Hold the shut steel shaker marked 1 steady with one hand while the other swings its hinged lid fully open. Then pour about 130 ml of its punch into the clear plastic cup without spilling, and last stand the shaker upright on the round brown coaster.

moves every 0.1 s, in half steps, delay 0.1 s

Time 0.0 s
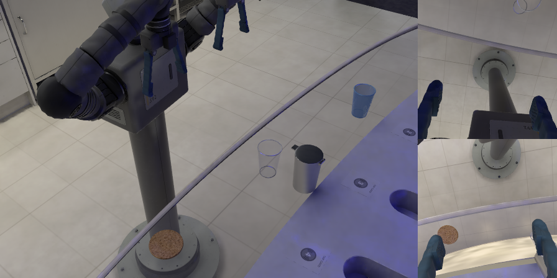C541 R466670503500600500563500578124e412642452 L514669560500600500438500422124e540634633

hold
R502502499502502500500 L500502498
R509508498504504501500e499504496 L503504495499500498500
R517516496508508500500e500510492 L507510489497500495500
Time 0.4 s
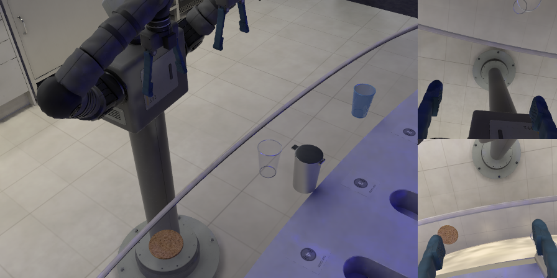C541 R466670503500600501563500577124e412643451 L514669559500600500438500422124e540634633

R529524493515512499500e504522484 L512516484495500495500
R540534489520518501500 L516524477492500492500
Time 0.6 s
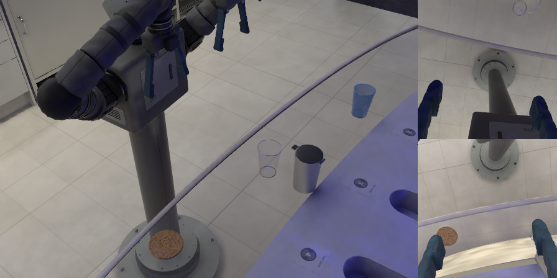C541 R468671502500600503565498576124e412644450 L515670558502600499438500422124e541635632

R551544486527524500500 L521532472490502489500
R558550483531528501500 L523536466489502487500
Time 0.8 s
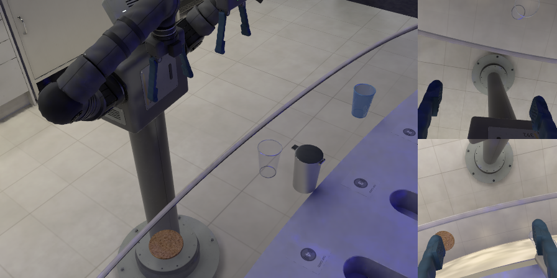C541 R472675501500599510570493571124e414649447 L516672556504600496438500422124e542636632

R562554482533530502500 L525536465489502485500
R564554481533530502500 L525538463487500485500
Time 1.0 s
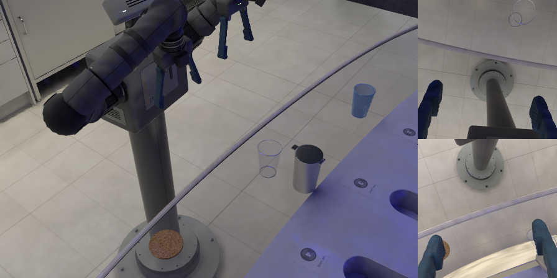C541 R477679499501598520576486564124e416656444 L519675553508599493437500422124e543637631

R566556481533530500500 L527538463487500485460
R566554483535530500500e511584470 L525540463487502487460
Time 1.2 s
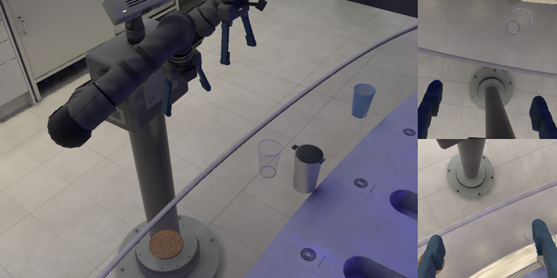C541 R483684498502595530582481555124e418662441 L521679550513599489437500422124e545639630

R566554481535532500500 L525538463487502487460
R566554481535532500500 L525538463487502487460
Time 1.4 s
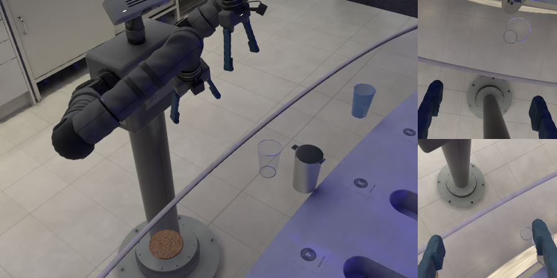C541 R489689496506592540586475544124e419670438 L523683546517597485437500423103e546641629

R566554481533532500500 L525538463487500485460
R566554481533530500500 L525538463487500485460
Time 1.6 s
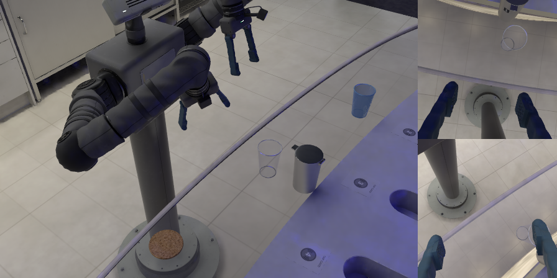C541 R496694494510587549590472532124e419677436 L526686543522596481436499423084e548643628

R567556479533530500500 L525538463487500485460
R567556479533530500500 L527538463487502485460
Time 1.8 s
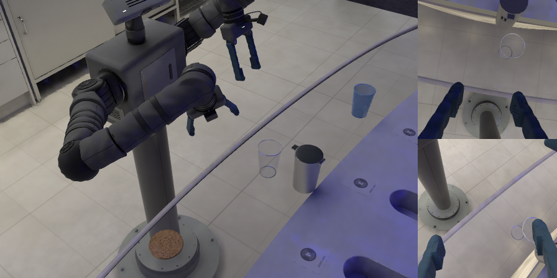C541 R502699492515581556593469520124e419683435 L528689539526594478436499423041e549644627

R567554479533532500500 L525538463487502485461
R567554479535532500500 L525538463487502487500
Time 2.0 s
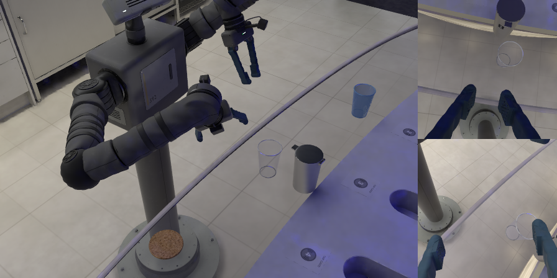C541 R508704491520575563594468508124e419689434 L530693536531591474436500423010e550646625

R567554479535532500500 L525538463487502487500
R569554480533532500500 L527538463487502485500
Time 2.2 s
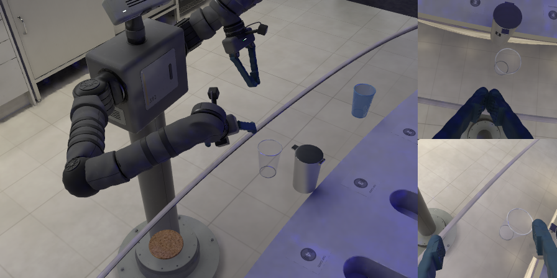C541 R514709489526568569595468495124e419695434 L533697532534589470435499424000e551648624

R569554480533532500500 L525538463487502485500
R567552479533532500500 L525536463487500485500
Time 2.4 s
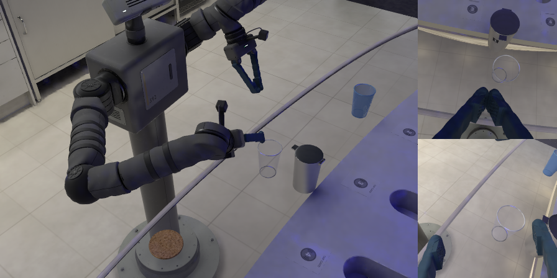C541 R520714487533561572594470482124e419701434 L535700529538586467435500424000e552649622

R567552479535532500500 L525538463487500487500
R567554477534530502500 L525536463487502485500
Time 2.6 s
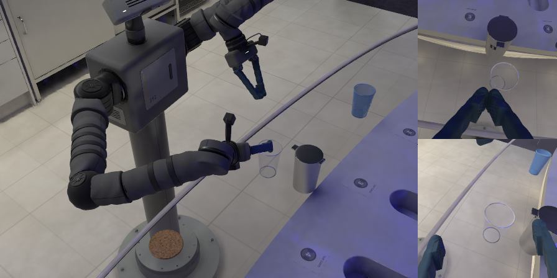C541 R526719485540553575591472470124e419706434 L537704526542583463435499424000e553651620

R569554478534530502500 L525538465487502485500
R569554478533532500500 L525538465487502485500
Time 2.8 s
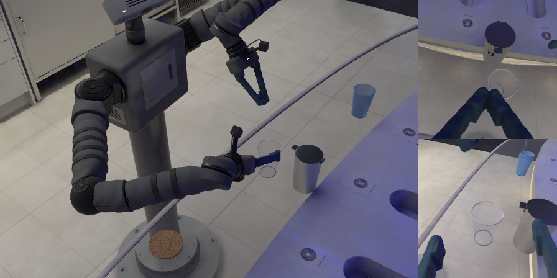C541 R532724482547545576588477459124e420712435 L540707522546579460435500424000e554653619

R567554477533532500500e505558514 L523538462487502487500
R565552477533532500500 L523536464489502487500
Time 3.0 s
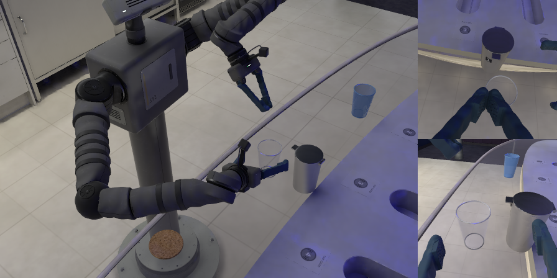C541 R539729481554537576584482449124e421718437 L542710519549575457434500425000e555655616

R565552477533530502500 L525534465489500485500
R559546479529528501500 L524532471489500487500
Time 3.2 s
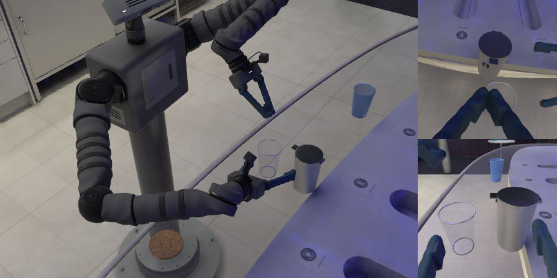C541 R545734478561529574579488439124e422723438 L544714515552572454434500425000e556657614

R550538481525524500500 L519528474490500489500
R536530486518520500500 L513520481492502492500
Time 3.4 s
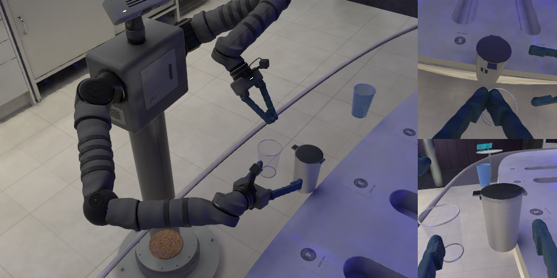C541 R550738476567523571573495432124e424727440 L546717513555568452434500425000e556658612

R527520492513514499500 L510514486
R515512496506508499500 L506508491497500495500
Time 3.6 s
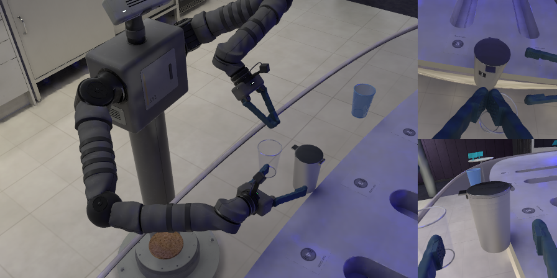C541 R553740475571519568569499428124e424730441 L547719511556566450434500425000e557659611

L503504497499500498500
hold
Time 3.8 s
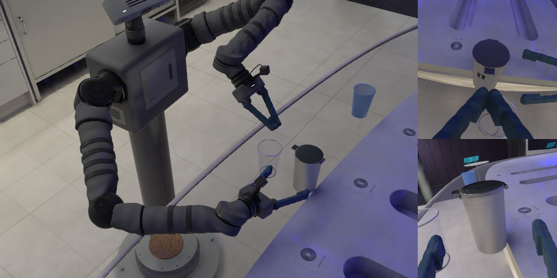C541 R555741475572518567568500427124e424731442 L548719510557565449434500425000e557660610

hold
hold
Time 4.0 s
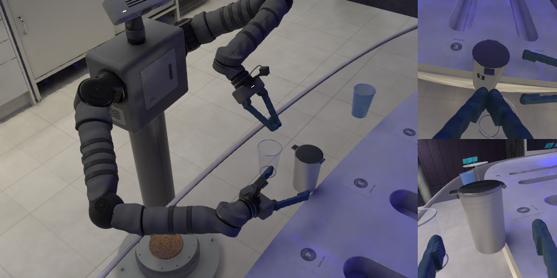C541 R555741475573518567568500426124e424731442 L548719510557564449434500425000e557660611

R500500500
R505502505
R513504513
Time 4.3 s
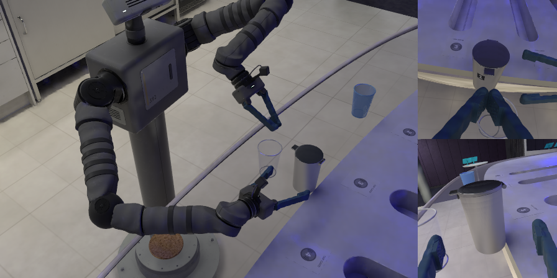C541 R555741475573518566568500426124e424731442 L548719510557564449434500425000e557660611

R526508529
R538510540
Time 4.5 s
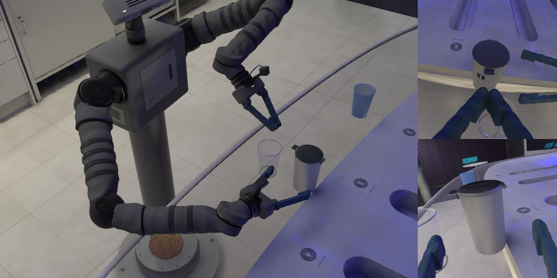C541 R556742476573518566568500426124e426732442 L548719510557564449434500425000e557660611

R548514549
R553516554
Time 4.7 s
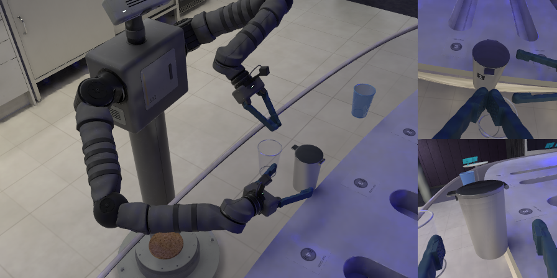C541 R560743480572518567568500426124e430733444 L548719510557564449434500425000e557660611

R553518554
R551516552500500500460
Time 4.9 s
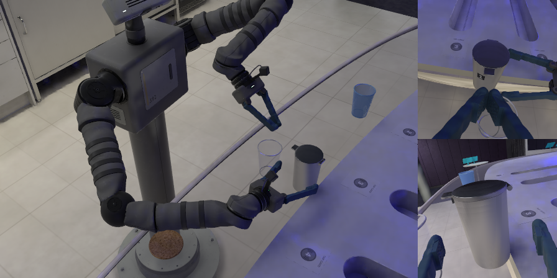C541 R565744485572518567568500427124e435734446 L548719510557564449434500425000e557660610

R544514546500502500460
R538512538500502500460
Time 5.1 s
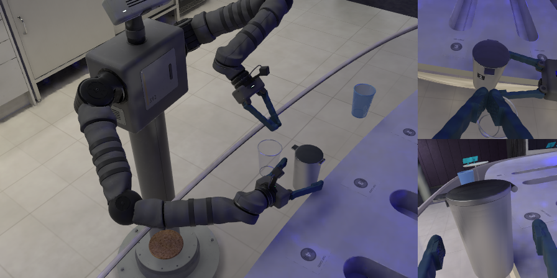C541 R569746489572517567568500427124e440735448 L548719510557564449434500425000e557660610

R527508525
R517504516500500500460
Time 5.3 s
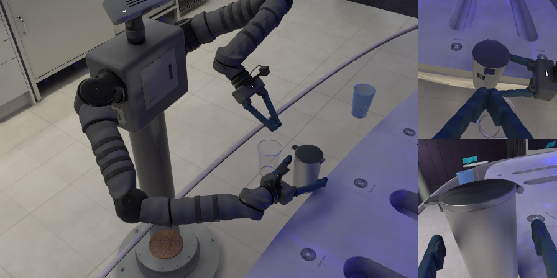C541 R573747493573517567568500426101e442736450 L548719510557564449434500425000e557660611

R507502506500500500469
hold
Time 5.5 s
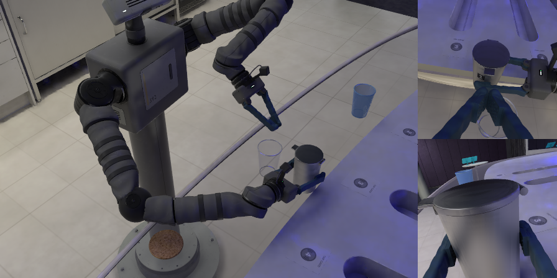C541 R574747494573517567568500426084e443736450 L548719510557564449434500425000e557660611

hold
hold
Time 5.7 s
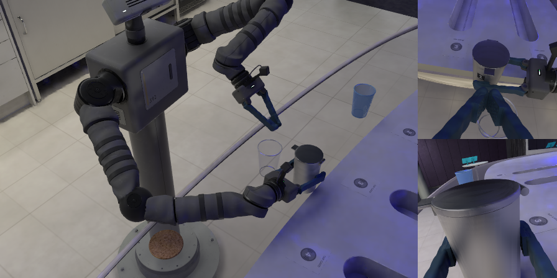C541 R574747494573517567568500426080e443736450 L548719510557564449434500425000e557660611

hold
R500498500
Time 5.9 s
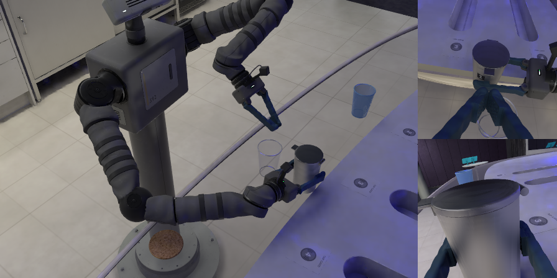C541 R574747494573517567568500426079e443736450 L548719510557564449434500425000e557660611

R500494500
R500484500
R500468500
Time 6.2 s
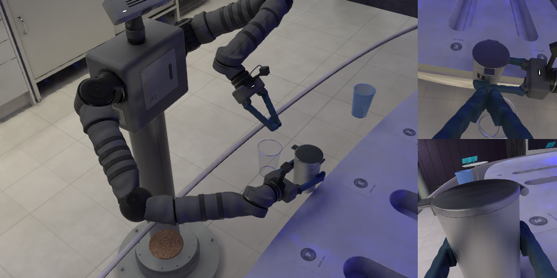C541 R574747494573517567568500426079e443735450 L548719510557564449434500425000e557660611

R500454500
R500448500
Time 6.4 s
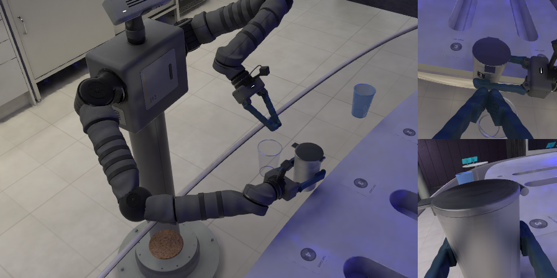C541 R574743494573517567568500426079e443734449 L548719510557564449434500425000e557660611

R500450500
R500458500
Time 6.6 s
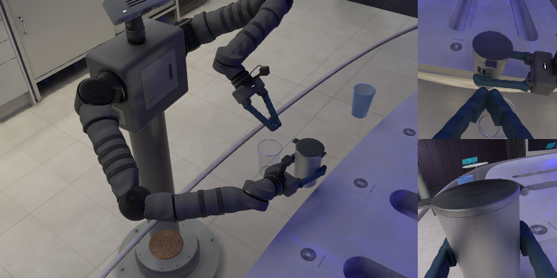C541 R574738494573517567568500426079e443731448 L548719510557564449434500425000e557660611

R500472500
R500484500
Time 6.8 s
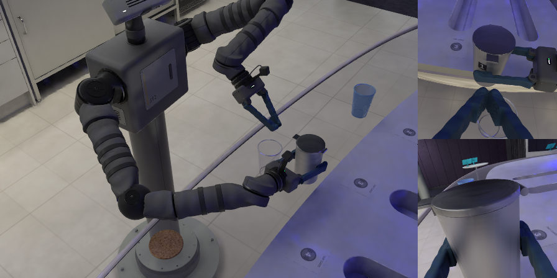C541 R574736494573518566568500426079e444730448 L548719510557564449434500425000e557660611

hold
hold
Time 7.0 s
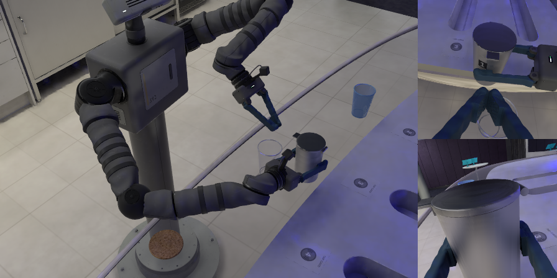C541 R574735494573517567568500426079e444729447 L548719510557564449434500425000e557660611

hold
L505502495
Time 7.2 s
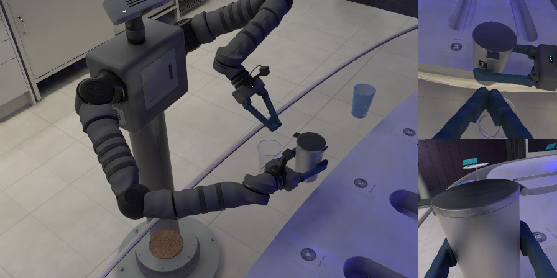C541 R574735494573517567568500426079e444729447 L548719510557564449434500425000e557660611

L511508488
L522514478
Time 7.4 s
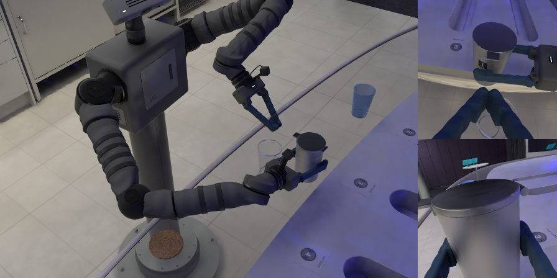C541 R574735494573517567568500426079e444729448 L549720509557564449434500425000e557660610

L527518472
L533518467500498500500
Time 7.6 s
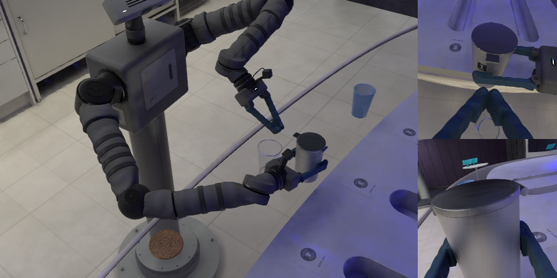C541 R574735494573517567568500426079e444729448 L551721507557565449434500425000e557662609

L535516467
L534510471
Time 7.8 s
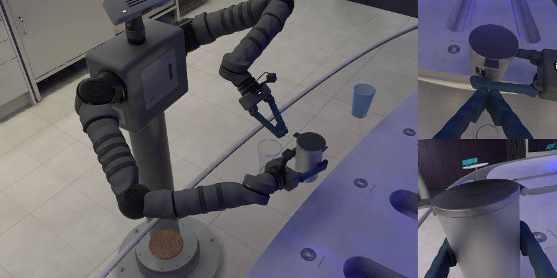C541 R574735494573517567568500426079e444729448 L554723504557565450434500425000e558663607

L531504475
L524500477e506516493
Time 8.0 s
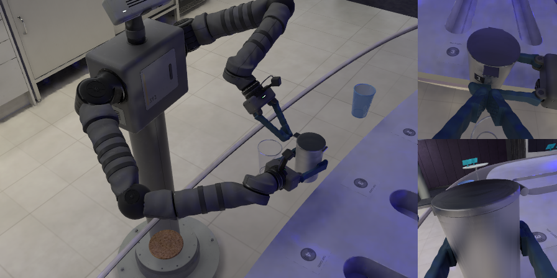C541 R574735494573517567568500426079e444729448 L557723501558565450435500424000e558664606

L519498482
L513494489
